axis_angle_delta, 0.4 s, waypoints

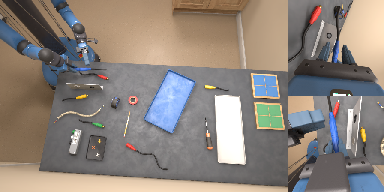R 582 1 152, 18 32 -93, 83 -56 -3, 20. L 596 89 141, 84 -41 -35, 36 -6 93, 40. Base. Camera 1280 -8 1297, -23 19 -95, 65 76 -1

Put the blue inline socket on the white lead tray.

right position: 2.0 -1.4 1.2; rotation: 0.03 -0.23 -0.97 10.3; gripper: 0.0
left position: -2.4 0.6 -0.3; rotation: 0.79 0.61 -0.13 27.2
base: 0.0 0.0 0.0
